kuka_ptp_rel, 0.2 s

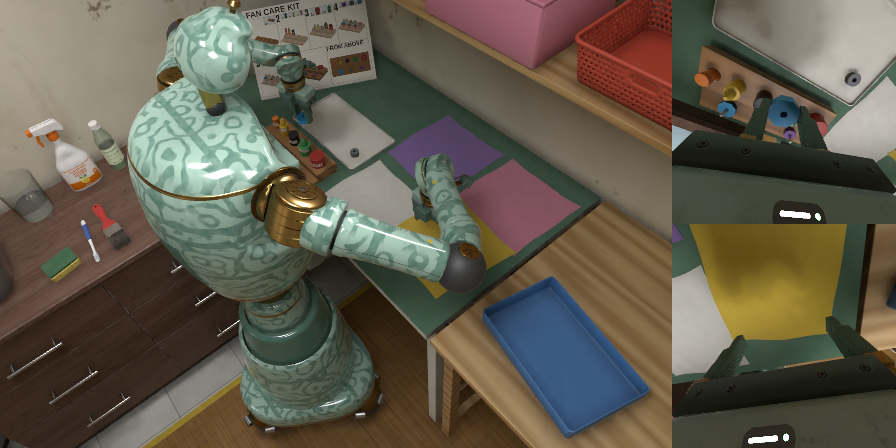R joints 66 54 -84 115 -143 98 -148, 390 -242 122, 0 0 -100, 0 -100 0, 110. L joints 76 70 -94 116 -132 86 -140, 383 335 136, 2 0 -100, 27 -96 1, 38. Torso joints 381. Base. Camera -168 -846 1237, 27 56 -79, 80 -59 -14

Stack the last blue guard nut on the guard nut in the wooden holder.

L: PTP_REL {A1 -1.03, A2 6.34, A3 -0.69, A4 3.99, A5 -0.14, A6 -1.88, A7 -3.49}
L: GRIP(34.5)
